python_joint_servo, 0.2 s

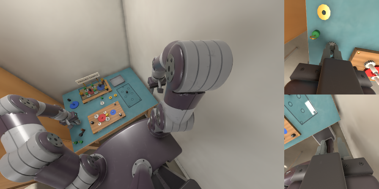R joints 29 -13 14 135 0 43 -12, 249 -296 246, 0 -1 -100, -30 -95 1, 36. L joints 14 37 30 91 0 23 -14, 441 281 26, 0 0 -100, 0 -100 0, 13. Torso joints 705. Base. Camera 0 -36 766, 44 -28 -85, -54 -84 0
right.servo_j([0.512, -0.226, 0.251, 2.353, -0.009, 0.757, -0.204])
right.gripper.move(0.036)
left.servo_j([0.239, 0.644, 0.522, 1.581, 0.004, 0.393, -0.247])
left.gripper.move(0.013)
torso.move(0.705)
base.move(0.000, 0.000, 0.000)

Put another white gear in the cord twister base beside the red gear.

left.servo_j([0.238, 0.624, 0.519, 1.594, 0.004, 0.403, -0.246])
left.gripper.move(0.000)
